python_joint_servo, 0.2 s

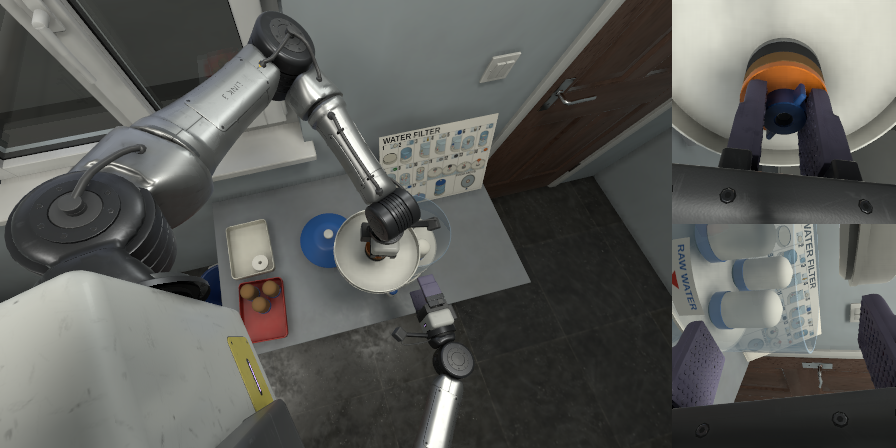R joints 9 13 -38 81 99 -39 -1, 433 39 1077, 27 94 -19, 5 18 98, 94. L joints 75 44 -110 122 63 -71 -128, 374 172 1175, 0 -1 -100, -54 -84 1, 25. Torso joints 696. Base. Head 60 69. Camera 188 48 1820, 18 31 -93, 87 -50 0
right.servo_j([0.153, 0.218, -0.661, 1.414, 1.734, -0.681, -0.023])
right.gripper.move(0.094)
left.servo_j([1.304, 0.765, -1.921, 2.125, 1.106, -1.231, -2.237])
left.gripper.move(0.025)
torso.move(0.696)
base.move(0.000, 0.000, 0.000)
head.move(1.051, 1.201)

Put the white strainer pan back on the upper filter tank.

right.servo_j([0.154, 0.216, -0.660, 1.409, 1.737, -0.683, -0.028])
left.servo_j([1.335, 0.727, -1.898, 1.961, 1.204, -1.203, -2.405])
left.gripper.move(0.016)
torso.move(0.697)
head.move(1.049, 1.200)
